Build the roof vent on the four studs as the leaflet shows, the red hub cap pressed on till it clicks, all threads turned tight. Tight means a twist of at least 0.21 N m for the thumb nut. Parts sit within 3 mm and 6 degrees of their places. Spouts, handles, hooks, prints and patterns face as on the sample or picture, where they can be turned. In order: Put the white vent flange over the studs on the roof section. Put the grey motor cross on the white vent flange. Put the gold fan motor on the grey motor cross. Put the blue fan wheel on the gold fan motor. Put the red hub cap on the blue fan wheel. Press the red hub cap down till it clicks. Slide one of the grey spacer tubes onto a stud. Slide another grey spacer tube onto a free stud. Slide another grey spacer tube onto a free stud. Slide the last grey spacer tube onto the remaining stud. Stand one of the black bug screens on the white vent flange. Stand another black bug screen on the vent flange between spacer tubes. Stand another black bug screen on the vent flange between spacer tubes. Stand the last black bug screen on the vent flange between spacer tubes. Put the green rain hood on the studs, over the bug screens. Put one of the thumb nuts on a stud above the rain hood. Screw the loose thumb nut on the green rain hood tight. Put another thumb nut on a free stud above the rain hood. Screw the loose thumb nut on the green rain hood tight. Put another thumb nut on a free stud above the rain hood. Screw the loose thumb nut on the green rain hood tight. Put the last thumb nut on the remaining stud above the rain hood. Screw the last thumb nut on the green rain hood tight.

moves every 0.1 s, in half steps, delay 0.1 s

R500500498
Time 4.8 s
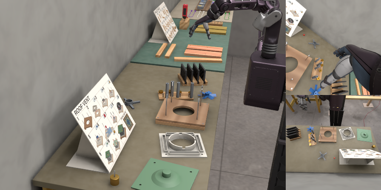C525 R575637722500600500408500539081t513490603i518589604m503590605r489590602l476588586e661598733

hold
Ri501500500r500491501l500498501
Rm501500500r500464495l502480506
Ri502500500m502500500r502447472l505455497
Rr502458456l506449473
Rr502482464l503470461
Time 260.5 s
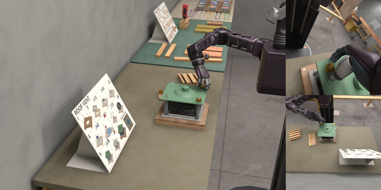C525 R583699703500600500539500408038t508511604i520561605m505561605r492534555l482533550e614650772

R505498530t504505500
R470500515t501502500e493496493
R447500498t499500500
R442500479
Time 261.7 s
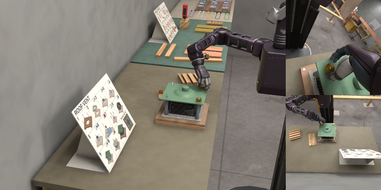C525 R583699703500600500539500408038t507512604i520561605m505562605r492534555l482533550e614650772

R505500530
R468500515t501501500
R447500500
R442500479
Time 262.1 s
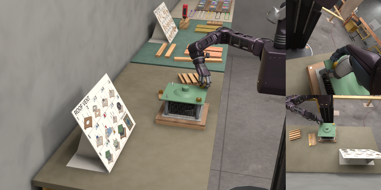C525 R583699708501600500539499408033t513517604i520561605m506565606r492534555l482533550e617650775

R448500466t499500500m499494499
R470500462
R499500466
R531498479e505492505
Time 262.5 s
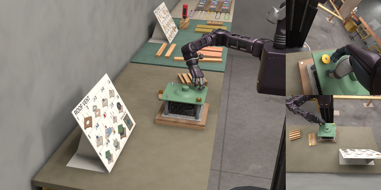C525 R575699702501600500539499408032t513517604i520562605m505561605r492534555l482533550e610651768

R554498495e524490526
R559498515e537494539
R553500530t503501500e541498540
R534500535t508506500
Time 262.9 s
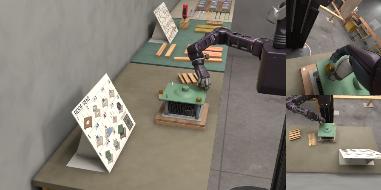C525 R583699703500600500539500408037t507511604i520561605m505561605r492534555l482533550e614650772

R505500530
R470498515t501501500
R447500498
R442500479
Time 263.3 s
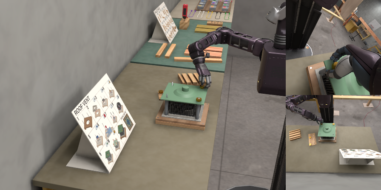C525 R583699708501600500539499408033t513517604i520561605m506564606r492534555l482533550e617650775

R446502468
R470502464
R499500466e488492486
R533498479
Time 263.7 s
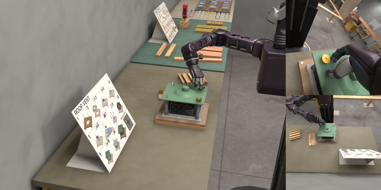C525 R575700702501600500539499408032t513517604i520562605m505561605r492534555l482533550e610651768

R554498493
R559500515
R553500530
R534498535t507507500
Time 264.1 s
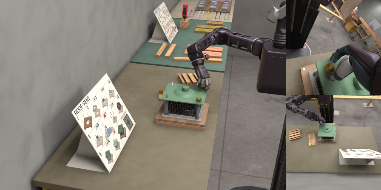C525 R583699703501600500539500408038t508511604i520561605m505561605r492534555l482533550e613650772

R505498530
R468500517t501501500
R447500500e476496477
R442500479t499499500
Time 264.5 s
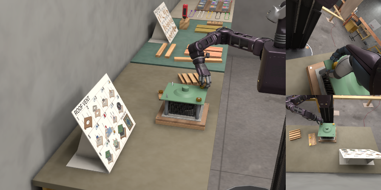C525 R583699708501600500539499408033t513517604i520561605m506564606r492534555l482533550e617651775

R446500466
R468500463m500496499
R499500466m500499500
R533498479
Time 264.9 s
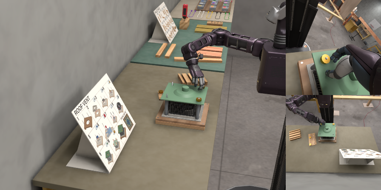C525 R575699702501600500539499408032t512517604i520562605m505561605r492534555l482533550e610650768

R554498495m500501500
R559498517
R553500530e541496540
R534500533t508506500e533494531
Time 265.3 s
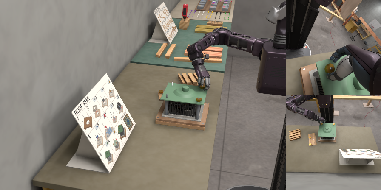C525 R583699703500600500539500408038t507511604i520561605m505562605r492534555l482533550e614650772

R505498530t504505500
R470500515t501502500
R451500500t499500500
R465500481
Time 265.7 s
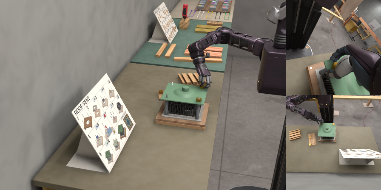C525 R583699708501600500539499408033t513518604i520561605m506564605r492534555l482533550e617650775

R490500473m499495499
R503500479m499494499
Rm500498500
hold
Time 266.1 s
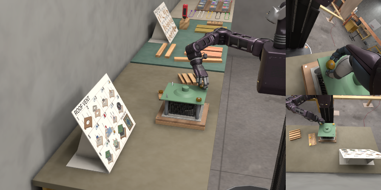C525 R581699704501600500539500408032t512517604i520561605m505561605r492534555l482533550e614650772

Rm500501500
hold
R502500498t500504500i500495500m500495500
R504502497500500502500m500496500
Rt500504500i500495500m500495500
Rt500504500i500495500m500495500
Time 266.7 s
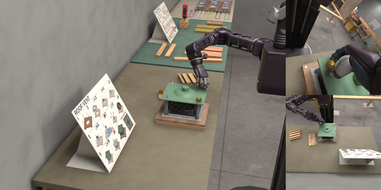C525 R581699704500600500539500408026t512520604i520558605m505558605r492534555l482533550e614650772

Rt500499500i500495500
Rt500501500i500499500m501500500
Rt501512497i499495498m500496498l500500499
R500500500500504500500t503523493i498490496m500492496r500500498l501500498
R502500500500524500500t503529489i498486495m499488495
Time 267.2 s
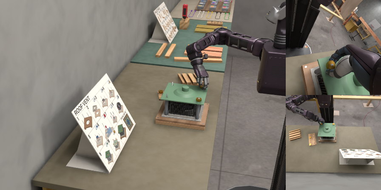C525 R581700704500600500539500408022t512521604i520555606m505555605r492534555l482533550e614650772

R502498498500546502500t503527490m499488495r500500498l501500498e528484526
R502498498500560502500i498485495m499488495r500500498l501500498
R502498498500564500500t506526490r500500498
R502498498500564500500r500500498l500500498
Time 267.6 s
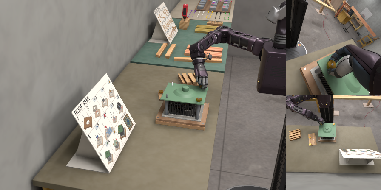C525 R581700705499600500514500401018t509523604i520554605m505554605r492534552l483533547e618648776

R502498498500566500500e529468518
R501498496500564500500t508526490r500500498l500500498
R501498496500564500500
R502498498500564500500t509526490r500500498l500501498
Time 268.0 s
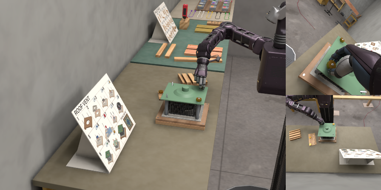C525 R581700705500600501471500404018t509523604i520554605m504554604r492534550l482533545e624643779

R502498498500566500500
R500498498500566500500
R500498498500566500500t511527490r500501499l500501499
R500498498500566500500
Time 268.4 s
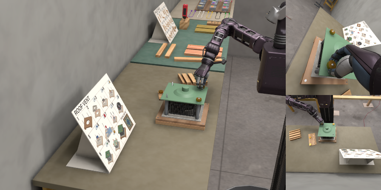C525 R581700705500600501434500425018t507524604i520554605m504554605r492534548l482534543e625639780

R502498498498562500500t513526489
R502498498498550500500
R502498498500534500500t514526489i497486495m500487494r499501499l500501500
R501498496502526500500
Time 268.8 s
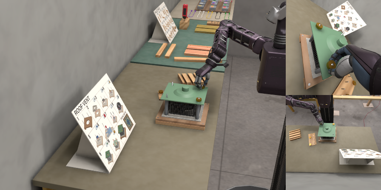C525 R581700705500600500410500457018t507524604i520554605m505554605r492535548l482534543e622641778

R501498496500524500500
R501498496500522500500t516527489r500501500e486496486
R502498498500520500500
R501498496502514500500
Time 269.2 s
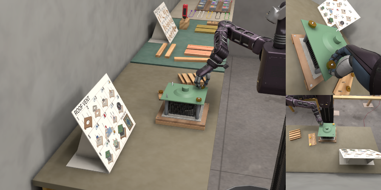C525 R581700705500600500404500471018t506524603i520553605m505554605r491536547l482535543e619641776

Rt518527488
hold
hold
Rt511515496i499492497m500493497
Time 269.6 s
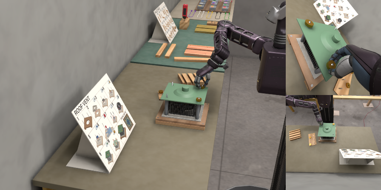C525 R581700705500600500403500477018t507524604i520554605m505554605r491536547l482535543e618641775

Rt499500500i500499500m500499500
Rt500498500i500502500m500502500
Rt501496500i500505500m500504500
R502500498500502500500t504490500i500511500m500510500r500500501l500500501
R502500500t506490500m500510500r500498505l501498504
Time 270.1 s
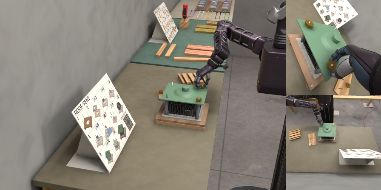C525 R581700704500600500403500477023t505520604i520556605m505557605r491536547l482535543e618640775

Rt505494500m500505500r500499503l500499503
Rt504499501r500498503l500499504
Rt502501501r500498503
hold
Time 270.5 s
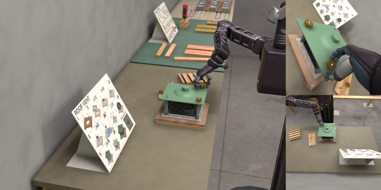C525 R581700705500600500403500478041t511512604i520565605m506565605r491535551l481534546e618641775

R502492498r500500502l500500501
R502482498l500500501
R495468509500496500500r500500501
R485458531500490500500r500501502l501499502
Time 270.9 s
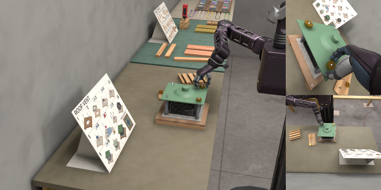C525 R581698705500600500403500478040t512513605i520565605m506565605r492533554l481534549e619640775

R473468557500482500500l501499501
R463494583500474500500
R457520596500468500500e568518544
R453534599500468500500
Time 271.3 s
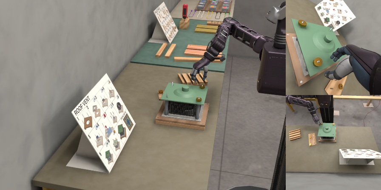C525 R576693715500600500406500467040t512513605i520565605m506565605r492534556l482533550e629638782

R454540594500468500500
R454546594502470500500
R456550594502470502500
R460556589502470502500
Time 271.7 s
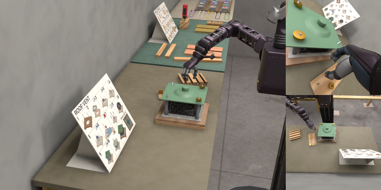C525 R567701734501600500415501448040t512513605i520565605m506565605r492534556l482533550e637643787

R462568581500472502500
R466580568500476500500
R476590550502482500500
R486592529502490502500
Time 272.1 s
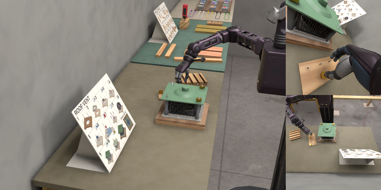C525 R559714751501600499425500433040t512513605i520565605m506565605r492534556l482533550e635653787

R496576511
R500554502e491522493
R502530498
R502512498
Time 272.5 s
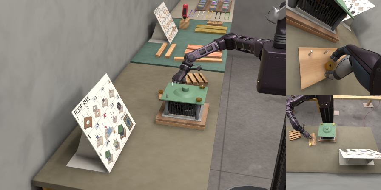C525 R557729755500600500429500430040t512513605i520565605m506565605r492534556l482533550e632662785

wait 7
R502498498
hold
hold
Rt502512500i498494501m498494501
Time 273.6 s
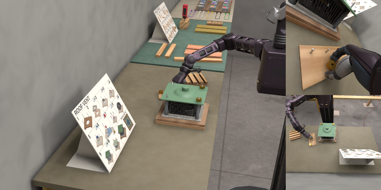C525 R558731755500600500428500430040t512513605i520565605m506565605r492534556l482533550e632662785

hold
Ri498493500m498493500
Ri499492499m499493499
Rt500503500i499491499
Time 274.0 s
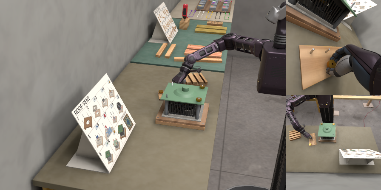C525 R558731755500600500428500430024t514523605i519560606m503559606r492534556l482533550e632662785

Rt500505499i499491499m500492499
Rt500508498i499490498m501492499
Rt500511497i499490497m501492498
Rt500513497m501493498
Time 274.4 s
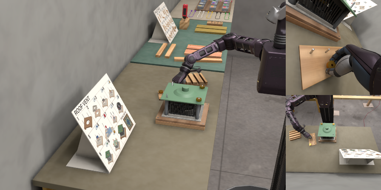C525 R558731755500600500428500430021t514521605i518555606m503553606r492534556l482533550e632662785

Rt500517497m501494497
hold
hold
hold
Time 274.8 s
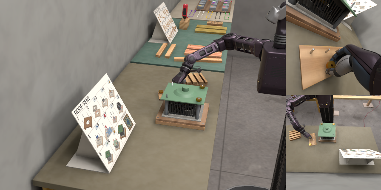C525 R558731755500600500428500430020t513521606i517554606m504553606r492534556l482533550e632662785

R502488498
R501472496500498500500
R499444494
R496422486500496500500
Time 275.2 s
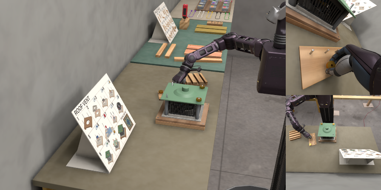C525 R558729755500600500429500430020t513521606i517554606m504553606r492534556l482533550e633661786

R488410465500488500500
R481410444500480498500
R474414425500472498500e455462473
R471420418500470500500
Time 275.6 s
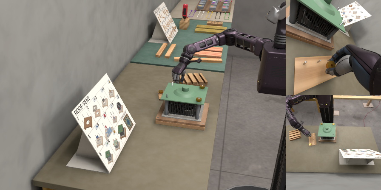C525 R556713750500600500434500425020t513521606i517554606m504553606r492534556l482533550e631654785

R470426414502468500500
R470428412502468500500
R469430410500468500500
R467436410500468500500e437474437
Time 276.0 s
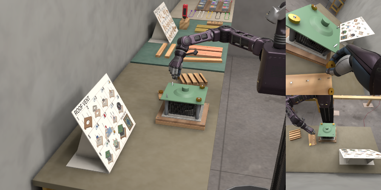C525 R549698733501600501451501413020t513521606i517554606m504553606r492534556l482533550e620648777

R470454414500468500500e439480433
R474476423500472500500e445494436
R484502448500482500500e465508457
R494518475500492500500e480512479
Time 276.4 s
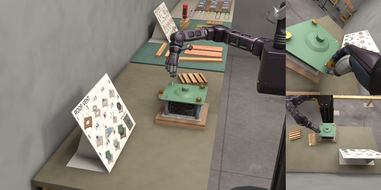C525 R543689717501600501471501404020t513521606i517554606m504553606r492534556l482533550e608645764

R501518496500498500500
hold
hold
hold
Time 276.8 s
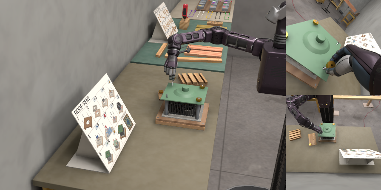C525 R542692714501600501475501403020t513521606i517554606m504553606r492534556l482533550e606646762

R501500496
R499504496
R499508496502500500500
R500510498504500499500
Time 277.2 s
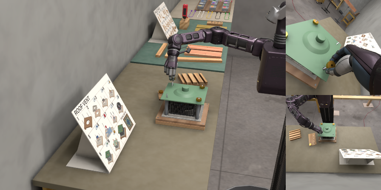C525 R542692714501600501475501403020t513521606i517554606m504553606r492534556l482533550e606647762

R502512498
R502512498
R501512496
R502510498
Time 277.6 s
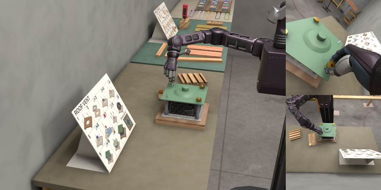C525 R542695714502600503475503403020t513521606i517554606m504553606r492534556l482533550e605647761

R502512498
R501514496
R501512496
R502512498
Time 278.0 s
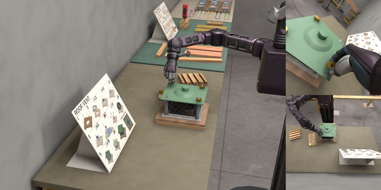C525 R542697714502600503475503403020t513521606i517554606m504553605r492534556l482533550e605649761

R502512498
R499508496
hold
R500500498
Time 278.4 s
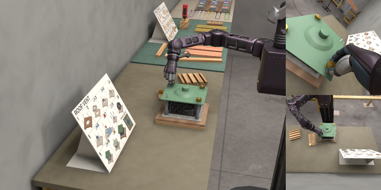C525 R542699714501600503475503403020t513521606i517554606m504553605r492534556l482533550e605650761

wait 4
R501500496
Rt499505498i500493498m499501500
Rt499502499i500497499
Rt501500500i500501500m501500500
Rt500499500i499503500m501502500
Rt500497500i499505500m500504500
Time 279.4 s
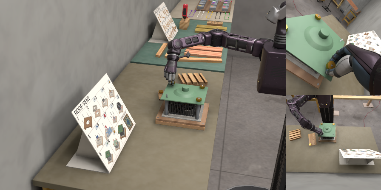C525 R542699714502600503475503403023t513519606i518554605m504554605r492534556l482533550e605650761

Rt500493499i500509500m500509500
Rt500496499i502505500m501506500
Rt500500499
Rt500503500i502500500
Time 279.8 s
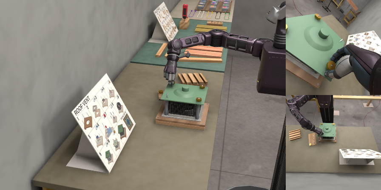C525 R542699714502600503475503403036t513513605i518562606m504561605r492534556l482533550e605650761

R518500499t500503500
R541502504498500500500i501500500
R529502514
R492500524498500500500
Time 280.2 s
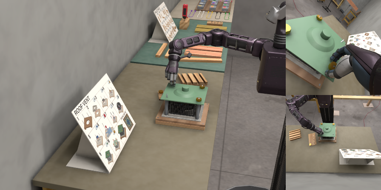C525 R545699714501600502475503403033t513516605i520562606m505561605r492534556l482533550e608650765

R454500519498500500500
R437500510498500500500
R446502494m499493499
R470502476i499495499m500498499
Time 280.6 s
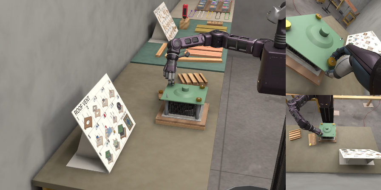C525 R540699717501600500475501403035t513516605i521566606m505563606r492534556l482533550e605652761

R507498465500500502500i500498500
R534496462m500501500
R554498473e529482542
R563498486i500501500
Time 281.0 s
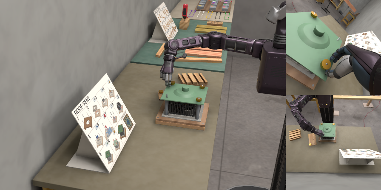C525 R539699713501600500475501403033t511516605i520561606m505561605r492534556l482533550e603652759

R555498501t506505500
R533498517t505507499
R497500531t501502500
R469502533
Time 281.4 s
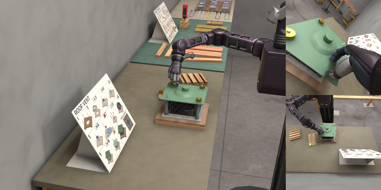C525 R548699713500600500475500403032t513517605i520562606m505562605r492534556l482533550e609650767

R449500522t499499500
R439500510
R448500494i499498500m499494499
R470500476i499495499m500498500
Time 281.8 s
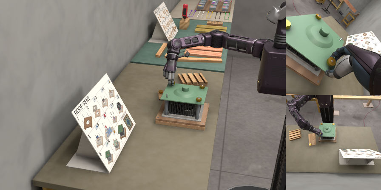C525 R540699717501600500475500403035t513517605i521566606m505563605r492534556l482533550e605652761

R505498465i500499500
R534498462e513486520
R556498473
R565498488
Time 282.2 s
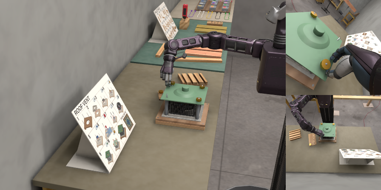C525 R538699712501600500475500403033t511516604i520562606m505561605r492534556l482533550e603652758

R555498501t507505500
R531498517t506506500
R496500529t501502500
R469502533
